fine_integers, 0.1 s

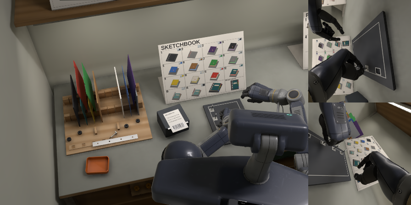R 668 8 97, 38 41 -83, 3 89 46, 9, tips 15 30 124, 15 64 126, 6 44 74, -10 40 66, -21 39 60. L 541 108 40, 21 54 -81, -90 44 6, 0, tips 16 -38 123, 17 -53 124, 6 -45 63, -10 -43 56, -22 -42 51. Base. Camera -486 124 1422, 61 18 -77, 23 -97 -4
66790,780,9671,1707,26882,6434,912,1489,2956,12417,1524,6358,12554,640,4379,7410,-962,4003,6617,-2127,3934,5960,54061,10753,3958,-13534,22210,5030,0,1619,-3774,12332,1703,-5311,12386,637,-4494,6307,-1027,-4261,5621,-2186,-4156,5114,0,0,0

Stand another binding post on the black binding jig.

66811,779,9657,1708,26885,6417,910,1489,2993,12424,1553,6366,12572,636,4368,7407,-964,4003,6575,-2109,3935,5967,53758,10842,3913,-13623,21725,4188,0,1752,-4437,12117,1794,-4681,12134,634,-4498,6302,-1062,-4214,5580,-2131,-4112,5163,-10,-15,-5
